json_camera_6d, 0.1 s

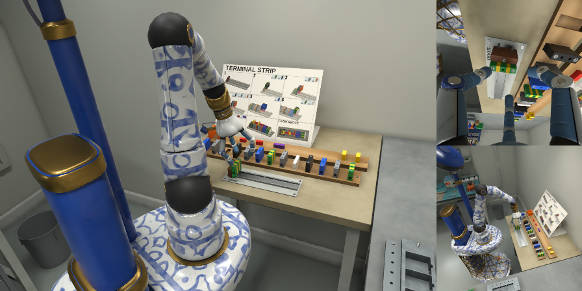R 72 30 1094, 34 84 42, 69 -53 50, 68, tips 0 -43 147, 37 22 147, -34 20 146. Base. Camera 675, -9 -85 -51
{"arm": {"position": [0.072, 0.030, 1.094], "rotation": [-0.639, -0.117, 0.760, 0.688, -0.528, 0.498], "gripper": 0.068, "thumb": [0.000, -0.043, 0.147], "index": [0.037, 0.022, 0.147], "middle": [-0.034, 0.020, 0.146]}, "base": [0.000, 0.000, 0.000]}

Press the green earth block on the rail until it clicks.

{"arm": {"position": [0.080, 0.021, 1.111], "rotation": [-0.743, -0.192, 0.641, 0.630, -0.523, 0.574], "gripper": 0.068, "thumb": [0.000, -0.042, 0.147], "index": [0.037, 0.022, 0.147], "middle": [-0.035, 0.020, 0.146]}, "base": [0.000, 0.000, 0.000]}
